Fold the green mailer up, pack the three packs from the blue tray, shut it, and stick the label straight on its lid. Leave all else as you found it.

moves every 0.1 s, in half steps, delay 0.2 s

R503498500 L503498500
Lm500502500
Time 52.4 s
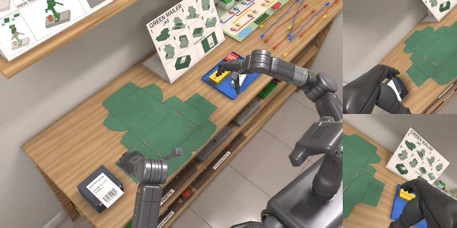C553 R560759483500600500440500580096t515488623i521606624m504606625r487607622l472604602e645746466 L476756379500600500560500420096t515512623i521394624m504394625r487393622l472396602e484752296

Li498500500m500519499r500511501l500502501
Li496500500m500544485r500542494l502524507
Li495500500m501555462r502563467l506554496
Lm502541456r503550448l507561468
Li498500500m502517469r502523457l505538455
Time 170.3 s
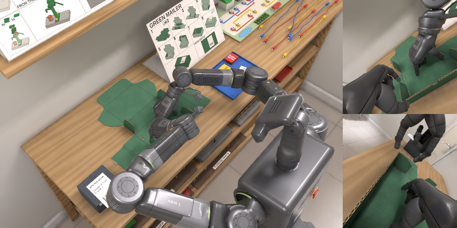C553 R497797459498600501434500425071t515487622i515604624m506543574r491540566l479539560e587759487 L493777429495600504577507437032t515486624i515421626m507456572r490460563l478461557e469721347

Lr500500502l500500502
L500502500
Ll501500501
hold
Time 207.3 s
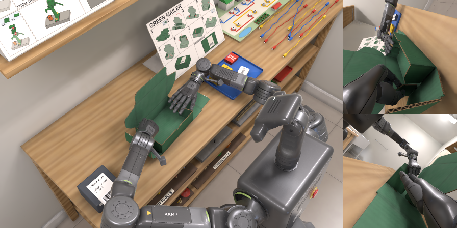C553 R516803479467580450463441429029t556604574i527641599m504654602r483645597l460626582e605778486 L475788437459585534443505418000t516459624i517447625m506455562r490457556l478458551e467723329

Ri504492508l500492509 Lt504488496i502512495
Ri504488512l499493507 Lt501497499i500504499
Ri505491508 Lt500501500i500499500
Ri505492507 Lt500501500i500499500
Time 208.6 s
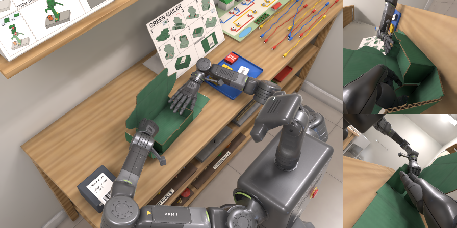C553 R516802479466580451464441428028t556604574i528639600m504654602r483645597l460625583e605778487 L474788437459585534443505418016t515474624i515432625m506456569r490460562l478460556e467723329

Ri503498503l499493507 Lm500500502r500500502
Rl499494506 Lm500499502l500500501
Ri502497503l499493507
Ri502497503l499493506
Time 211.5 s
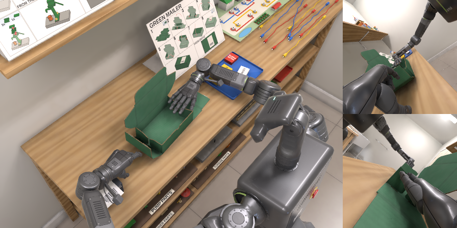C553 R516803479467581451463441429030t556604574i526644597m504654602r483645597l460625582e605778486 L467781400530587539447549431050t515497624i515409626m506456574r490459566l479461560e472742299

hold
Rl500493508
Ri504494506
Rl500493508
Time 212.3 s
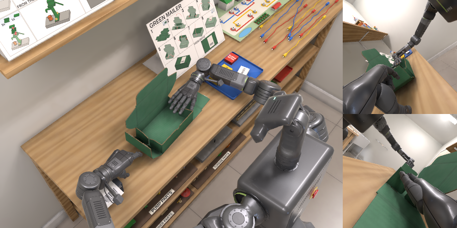C553 R516803479467580451463441428030t556604574i526644597m504654602r483645597l461623584e605778486 L467781400530587539447549431050t515497624i515409626m506456574r490459566l479461560e472742299

L503498503t500511500i504488499m498472544r497485543l500498528
Ri505496504 Lt500512499i505489499m497449544r496452553l496472546
Rl498493507 Lm499444525r496439538l492444538
Lt500504499m501469508r499451512l493442515
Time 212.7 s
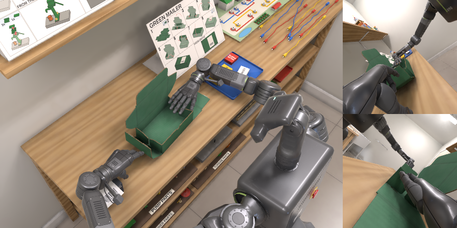C553 R516803479467580451463441428029t556604574i527642598m504654602r483645597l461623585e605778486 L467781400530587539447549431088t515510624i520396624m503420624r487432619l477448601e472742299

Ri505496504 Lm501484499r501477499l497466498
Lr501489498l500486495
Ri504496504 Lm500495499r501495499l500492496
R504524499503500495500
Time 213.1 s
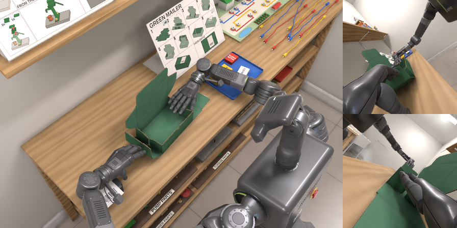C553 R516803479466580451463441428030t556604574i527643597m504654602r483645597l460622585e605778486 L467781400530587539447549431096t515512623i521395624m504395626r487396622l472401605e472742299

R504522499506500498500
R506522501
Ri504496505l499493507
hold
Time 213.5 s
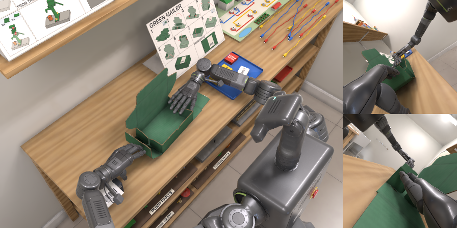C553 R516803479465580452464441427030t556604574i527644596m504654602r483645597l460622586e606779486 L467781400530587539447549431096t515512623i521395624m504394625r488393622l472396602e472742299

hold
hold
R503520500505498496500i504495506
R501520502506498498500l500494506
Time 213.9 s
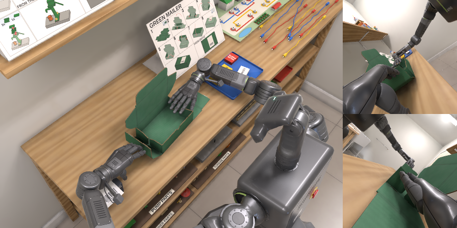C553 R516803479465580452464441428031t556604574i527645595m504654602r483645597l460622586e605778486 L467781400530587539447549431096t515512623i521395624m504394625r488393622l472396602e472742299

R501520502506500498500i504495506
R504520499505500496500l500495506
Ri503494507l500496505
hold
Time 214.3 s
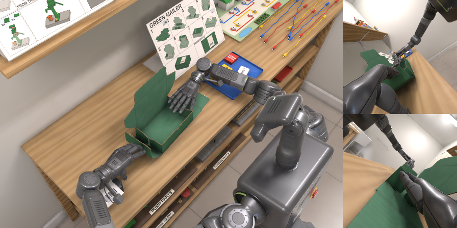C553 R515802480463580453465442427031t556604574i528646594m504654602r483645597l460621587e605778486 L467781400530587539447549431096t515512623i521395624m504394625r488393622l472396602e472742299

Ri503493507
Ri503494506l500495505
Rl500496505
Ri503495505
Rl500496505 L505500503t500496501i500507501m500504500r500504500l500503502e500510500
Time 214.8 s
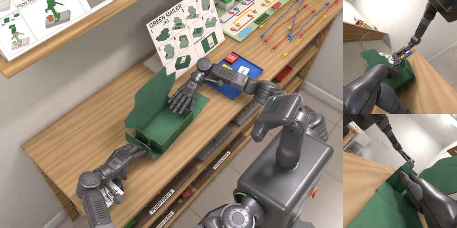C553 R515803480463580453465442427030t556604574i527643597m504654602r483645597l460624585e605778486 L467781400530587539447549431096t515512623i521395624m504394625r488393622l472396602e472742299

L513510513500500497500t500495501i500508501m500505500r500505500e498518504
Ri502495505 L524518527502500496500t500492501i500507501m500508500r500508500l500506503e496526511
R504520499 L538512549508500494500t500493501i500505500m500505500r500505500l500504502e492532522
Rl500494506 L549500563512500490500t500494500i500505500m500505500r500505500l500505503e491540528
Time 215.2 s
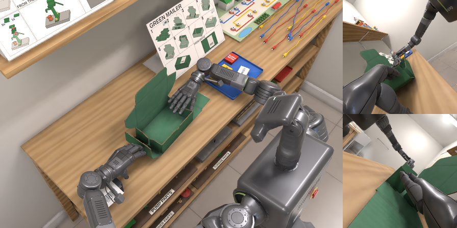C553 R515802479463580454465442427029t556604574i527642598m504654602r483645597l460624584e605779486 L469783402531586540448550431091t515507624i521402625m504399625r488399622l472400604e472744300

Ri503497504 L551496566516500487500t500495500i500504500m500505500r500505500l500505502e493546529
Rl500495505 L546494560516500487500t500496500i500504500m500505500r500505500l501502501e496548527
Rl500495505 L543494553514500489500t500495500m500505500r500505500l500503501e499550527
Ri503495505l500495504 L542494551512500490500t500495500i500504500m500505500r500505500l500502501e500550528
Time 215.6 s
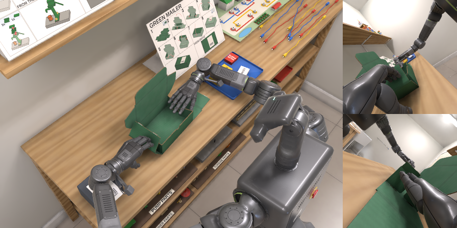C553 R515803480463581453465442427030t556604574i527644596m504654602r483645597l460622586e605779487 L478782414537580547452560436078t515500624i521408626m504406625r488406622l473407608e471753306

L540494550512500493500t500494500m500501500e501546530
Ri503495505l500496504 L539494548511500494500t500485500i500508500m500504500r500504500l500503501e501540530
Rl500497503 L537494545506500495500t501476498i500513500m500507500e502536532
Ri503495506l500497503 L532498539500500500500t501479498i500512500m500508500r500504500l500504500e500526531
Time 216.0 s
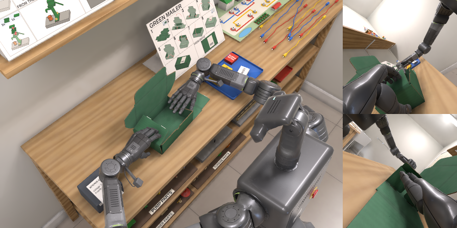C553 R515803480464581453465442427030t556604574i527643596m504654602r483645597l460622586e605778486 L487781425542573554456568442059t515487625i521416626m504412625r488412622l472410609e471761312

L523502528488500510500t500506500i500499500m500504500r500505500l500504500
Ri502495506l500498503 L514504517475500517500t499512501m500502500l500501500
Rl500498503 L509506514464500519500t498513500l500502500
L503510510459500516500t499503500i500501500m500503500r500504500l500504500
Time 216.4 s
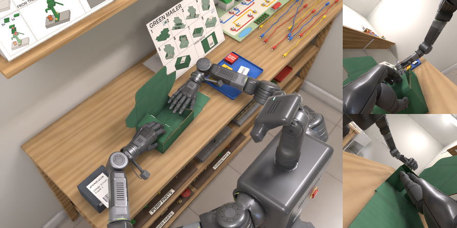C553 R515803480464581453465442427030t556604574i528644596m504654602r483645597l460622585e605779486 L490782430537581546451559436054t515487625i521418626m504418625r488417622l472414609e469762317

Rl500496505 L499510508455502508500t500498500i500503500m499504500l500503500
Rl500495506 L498512507454504501500t500495500m499500500r500503500l500502500
Ri501494507 L498514507451506496500t500495500i500504500r500503500l500503500
L498516504448508493500t500495500i500505500m500498500r500505500l500505500e494466572
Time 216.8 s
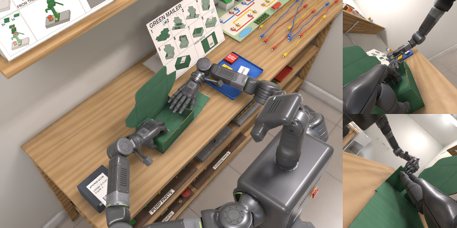C553 R515803480464581453465442427030t556604574i527644596m504654602r483645597l460623585e605778486 L490784430534591523448539424053t515487624i521420626m504420625r488420622l472417609e466753326

Ri501494506 L498518504447510489500t500496500i500505500r499500500l500505500e499470578
Ri502495506l501496505 L498520501447512486500t500496500i500505500r500499500l500505500
Ri502494506 L500522500449512482500t500496500i500504500r500499500l500504500
Rl501496505 L499520498455512483500t500496500i500506500l501500500
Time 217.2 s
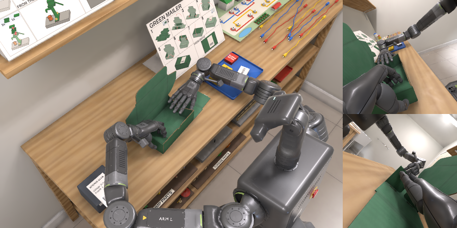C553 R515803480463580453465442427030t556604574i527644596m504654602r483645597l460623585e605778486 L490788430542590484444512418045t515482624i521427626m504418625r488420622l472424609e466748341

Ri502495505l501496505 L500514497467510488500t500496500i500504500l500499500
Ri502495505 L500506497480510498500t500496500i500505500
Ri502496504l501494506 L503502497488510504500t500496500i500501500
L503500497492508506500t500496500
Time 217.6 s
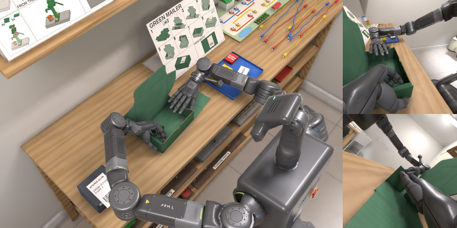C553 R515803480463580453466442426029t556604574i527642598m504654602r483645597l460624584e605779486 L490790428546582465440500420038t515478624i521431626m504418625r488421622l473422609e468748353

Rl500495505 L502502496t500496500i500500499
Rl500495505 L501500494t500496500
L501500494503498497500t500497500
L498498494506496495500t500497500i501500500
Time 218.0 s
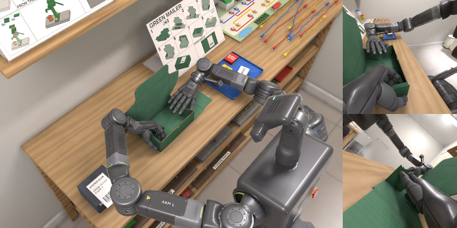C553 R515803480463581453465442426029t556604574i527642598m504654602r483645597l461622586e605779486 L489790428543582461437496422034t515472624i521429625m504418625r488421622l473422609e469747355

L497498493508492494500t500497500
Ri502497504l499496505 L497496493511490494500t500497500
L495496494512490493500t500497500l500501500
Ri502497503l499496504 L495498494511490491500l500501500
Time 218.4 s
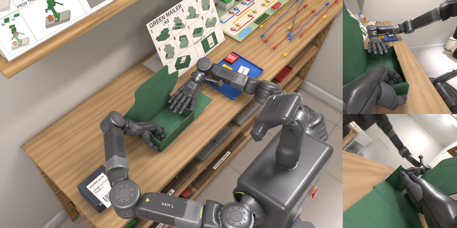C553 R515803480463581454465442426029t556604574i526643598m504654602r483645597l461623585e606779486 L489790428547582466440501420031t515469624i521429625m504418625r488420622l472421609e468749351

L495498494509490492500t500497500
L496500495508492494500t500497500l500501500
Li499500500
Ri503496504 L497504497499500498500t500499500
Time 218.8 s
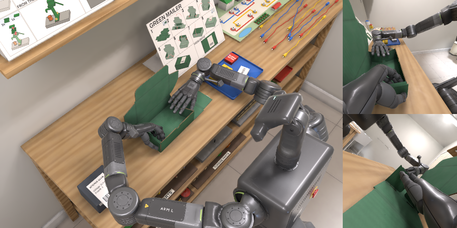C553 R515803480463581454465442426030t556604574i526643597m504654602r483645597l460623585e605779486 L489790427552582474444509418028t515466625i522429625m504418625r488420622l472421609e467751347

Rl500495505 L503510495488510502500t500492497i499505499m500503500r500501500e503492523
Ri503496505 L507516492484516503500t502479491i500512497m500506499r500503500l500502500e506490539
Rl500495505 L507516492486512501500t504469484i500519494m500510498r500505499l500503500
Ri502496505l500495506 L507514492492506499500i500519494r500505499l500503500
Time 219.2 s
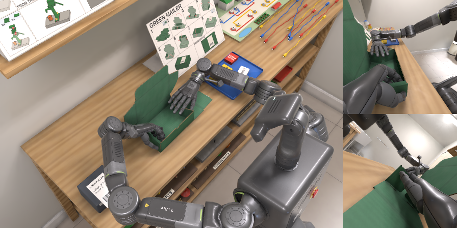C553 R515803480463581454465442426030t556604574i527643597m504654602r483645597l460622586e605779486 L489790427548581467438504421019t516460623i520432625m504422624r488422622l472422609e468749351

Ri502496504 Lt503473486m500505499r500505499l501503500
Ri502496504 Lt503474487i500510498m500503500l501503500
R503518497l501496504 Li500511497r500503500l501503500
Ri501497504 Lt502474487i500512497m500502500r500503500
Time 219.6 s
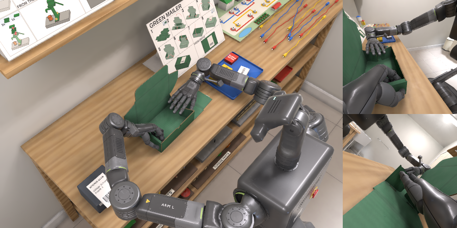C553 R515803480463581454465442426029t556604574i527643597m504654602r483645597l460622585e605779486 L489790426546582465436502423009t516457622i520438623m504429623r488428621l472425609e468749352

Lt502476488m500502500l500502500
Rl501496505 L502506509498496494500t501489495i500505499m500501500r501500500l501500500
L499498524503494495500t500499500i500501500m500499500r500499500l500499500
Ri502496505 L501496530507494497500t500500499i500499500m500498500r500498500l500498500
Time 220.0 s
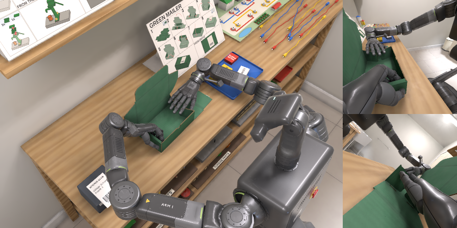C553 R515803480463581454465442426030t556604574i527644596m504654602r483645597l460622585e605779486 L489790426546582465436502423008t517457622i520439624m504431623r488430621l472428609e468749353

Rl501496505 L503496526504496499500t499496499i500500499m500499500r499499500l499500500
Ri502495505 L507498515501498502500t498493497i500500499m500499500r500499500l500499500
Ri502494506l501496505 L509498511t497491497m500498500r500498500l500498500
Rl500497504 L510498512503500503500t496498497i500493501m500492501r500492500l501492500
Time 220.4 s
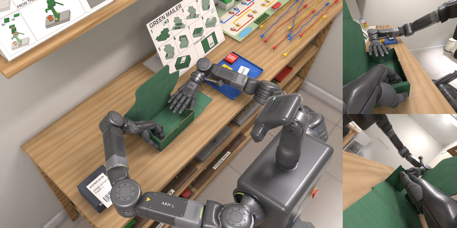C553 R515803480463581453465442427030t556604574i526644597m504654602r483645597l460624585e605779486 L489790430547582467438504422020t519468625i520437624m504429623r488428621l472427609e469749355

Ri502497503 L510498512501502504500t495507498i500488501m500491501r500491501
Ri502498502l501495506 L509498511t494509498i500486501m500494501r500495501l500496500
Lt495508499i500491501r500498501l500501500
Ri502499502 Lt497507500i500498501m500499501l500501500
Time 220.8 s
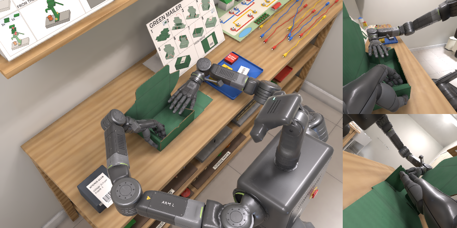C553 R515803480463581454465442426029t556604574i526642598m504654602r483645597l460625583e605779486 L490790431545583467437503422038t515476623i521425625m504421624r488420621l472419609e469749356

Lt501503501i500504501m500504501l500504500
Ri502498502l501495505 Lt502500501l500503500
Ri502498503 Lm500505500l500501500
Lt501495500i500503499m500500499r500501500l500501500
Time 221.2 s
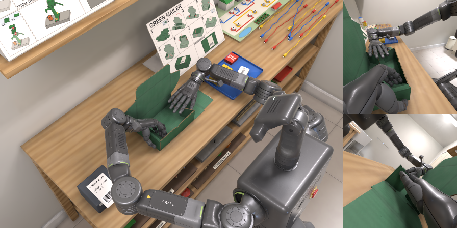C553 R515803480463581454465442427030t556604574i527644596m504654602r483645597l460623585e605779486 L490790432544583467437503422043t514482624i521425626m504423625r488419622l472422609e469748356

R506516498502500496500i502497503l501495505 Lt501499500i500500499m500501500r500506500l500502500
R514518504503508497500i502497503l500494506 Lm500502500
R522520511504516499500 Ll500502500
R520520509505516496500i502496504l500494506 Lt500501500m500501500r500503499
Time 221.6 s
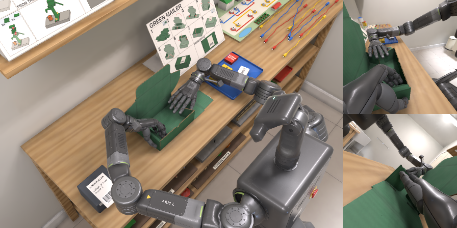C553 R516803480461580455463442428030t556604574i526645595m504654602r483645597l461622585e607779487 L490790432544583467437503422039t515480624i521426625m504426625r488423622l472423609e469749356

R514520504i503495505 Lr500503499
Ri504495505
Ri505495505
Ri505495505
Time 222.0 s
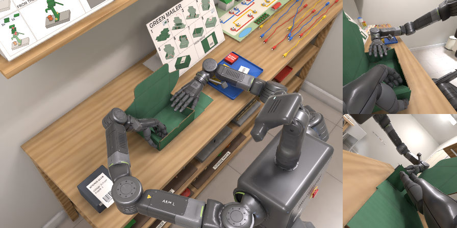C553 R517803482458580458460442429030t556604574i525643596m504654602r483645597l461622586e612780487 L490790432544583467437503422040t515481624i521426625m504426625r488425621l472424609e469749356

Ri506495505 L495500504500502500500r499500500l500503500
Rl499494506 L488500507500506500500t501488498i500505499m500503499r500501500
Ri506496505 L486502509497510500500t502475494i500512498m500507498r500503500l500504500
L493502503491510502500t503465488i500518496m500510497r501505499l500503500
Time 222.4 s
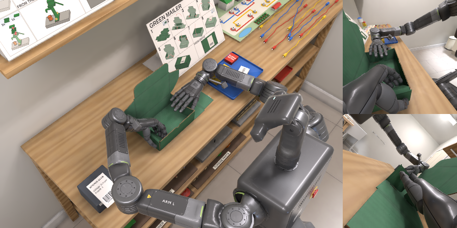C553 R517803482458580458459442429029t556604574i526642597m504654602r483645597l460622586e612780487 L489790432544583466436503423037t515479624i521427625m504427625r487425621l472426609e470749358

L498500501490508503500i500513497r500505499
R506520498i505496505 L501498502492506506500t501474489i500513496m500509498r500504499l500505500
Ri504497504 L500498500494504505500t501479491i500512496m500506499l500507500
Rl501495506 L500498500t501481492m500505500r500502500l500507500
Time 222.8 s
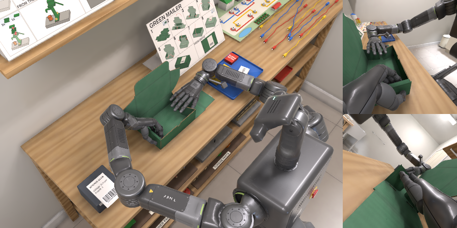C553 R517803482458580458459442430030t556604574i528644596m504654602r483645597l459621586e612780487 L487790432539583459431497428006t517460620i521441622m504439622r488431620l472431609e471748363

Ri503496504l502495506 L500500497499500498500t500480492i499512496m501505500r500502500l501505500
Ri503496504l502495506 L499502496502496496500t500481492l501504500
Ri503496504l502496505 L496502495504492492500t500479491i499515495m500507498r500502500l501503500
Ri503496505l502496505 L495500494505490491500t500478490m500508497r500502500l500503500
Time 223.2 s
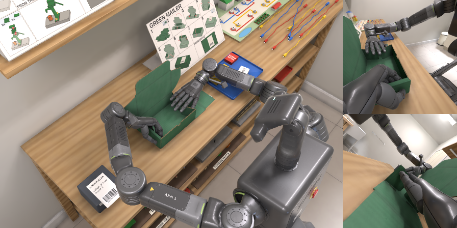C553 R517803482458580458459442430030t556604574i528644596m504654602r483645597l460623585e612780487 L487791432539583460431498428004t517459621i520441623m505440623r488433620l472438609e471747363

L495496494508490491500t501477489i500516494m500508497
Ri502495506 L495494494510488490500t502476489i500517494m501509497r500502500l500502500
Ri503496505 L493494495508488488500i500517493m501510496l501502500
L493494495507488489500t502475488i499518493r500502500
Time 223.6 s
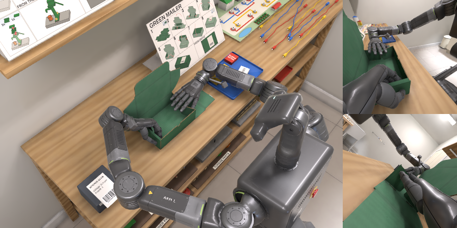C553 R517803482458580458459442430031t556604574i527645595m504654602r483645597l461623585e612780487 L487791432544583465434504425004t516460622i521442624m504441624r488435620l472440609e470750359

Rl500495506 L493496495504490492500
Ri503494506 Lt502473487m500510496r500502500l501502499
Rl500495505 L498500494495500497500
L502508490486512501500i500518492m500511495r500502500e508490529
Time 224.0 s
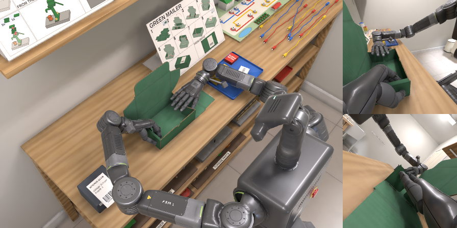C553 R517803482458580458459442430030t556604574i527644597m504654602r483645597l460624584e612780487 L487790432548582470436509423003t515460622i520442625m504442624r488437620l472440609e469751357

Ri503495504 L504512489481514502500
Ri503495505l500494507 L504512489486510501500
Ri503494506
Lm501511495r500502500l501500500
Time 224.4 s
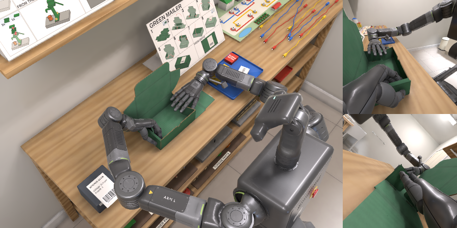C553 R517803482458580458460442429029t556604574i527642598m504654602r483645597l460624584e612780487 L487791431544581462431503428003t516460622i523442625m504442624r488439620l472442609e471749361

hold
Ri503495505
Ri503496505l500493507
Lt502477489i496516493r500501500
Ri503497504 L503514495495502497500t501483493i496513495m500509496l499499500
Ri503497503 L506520498495504497500t501487495i498511496
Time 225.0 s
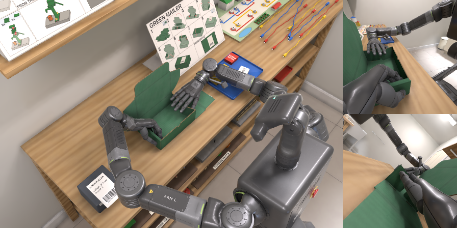C553 R517803482458580458460442429029t556604574i527642598m504654602r483645597l460622586e612780487 L487791431544582462431503428003t516460622i523442625m505442624r488440620l473441609e471749361

Ri503497503 L506524498492504493500t501489497i500509497m500508497
Rl500495506 L505528496488502492500t500487496i500507498m499503500r500499501
Rl500495506 L506532495483502488500t500488496i499506498
R503518497l500495506 L505536493481502487500t500488496i499504498
